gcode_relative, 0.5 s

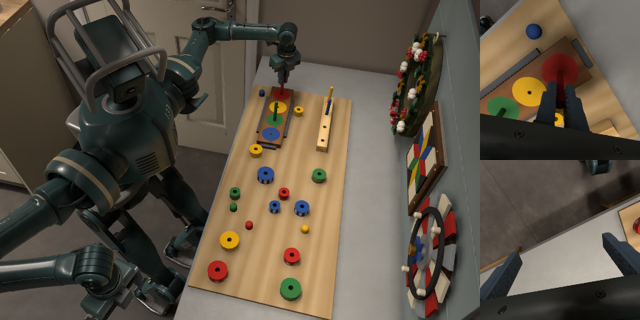R 291 -389 240, 0 0 -100, 0 100 0, 110. L 231 624 109, 0 0 -100, 56 83 0, 11. Base. Camera 660 -532 1121, -30 56 -78, 88 48 0

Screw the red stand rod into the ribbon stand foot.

T2 G91 G1 X1.2 Y1.1 Z-0.3 A-0.1 B-0.4 C-61.4 S0.1
